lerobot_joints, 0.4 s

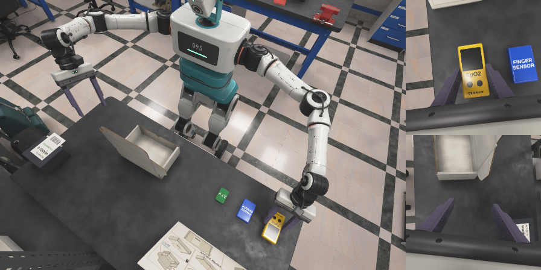R joints 95 49 -76 81 -79 85 -47, 580 -237 206, 24 36 -90, 96 -22 17, 86. L joints 93 70 -106 56 -74 56 -19, 565 616 35, 42 -1 -91, -3 -100 0, 56. Torso joints 347. Base. Camera 809 375 847, -48 -22 -85, -50 86 6
{"right_j1.pos": 94.9, "right_j2.pos": 49.5, "right_j3.pos": -75.6, "right_j4.pos": 80.6, "right_j5.pos": -79.0, "right_j6.pos": 84.8, "right_j7.pos": -46.5, "right_grip.pos": 67, "left_j1.pos": 92.6, "left_j2.pos": 70.0, "left_j3.pos": -105.6, "left_j4.pos": 56.5, "left_j5.pos": -73.8, "left_j6.pos": 55.7, "left_j7.pos": -19.4, "left_grip.pos": 43, "t1.pos": 346.9, "forward.pos": 0.0, "left.pos": 0.0, "turn_left.pos": 0.0}

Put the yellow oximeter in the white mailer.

{"right_j1.pos": 94.8, "right_j2.pos": 49.5, "right_j3.pos": -75.6, "right_j4.pos": 80.7, "right_j5.pos": -79.0, "right_j6.pos": 84.8, "right_j7.pos": -46.5, "right_grip.pos": 67, "left_j1.pos": 105.5, "left_j2.pos": 74.2, "left_j3.pos": -109.1, "left_j4.pos": 77.2, "left_j5.pos": -85.5, "left_j6.pos": 62.0, "left_j7.pos": 1.0, "left_grip.pos": 39, "t1.pos": 347.3, "forward.pos": 0.0, "left.pos": 0.0, "turn_left.pos": 0.0}
